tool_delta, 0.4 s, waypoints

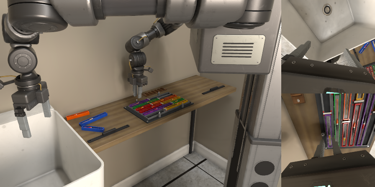R -28 532 1180, -3 100 4, 71 5 -70, 24. L -329 372 624, 0 100 0, 13 0 99, 110. Base. Camera 597, -1 41 91, 100 2 0

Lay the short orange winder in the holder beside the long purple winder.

R361438504513503515503 L500500500 B500500500
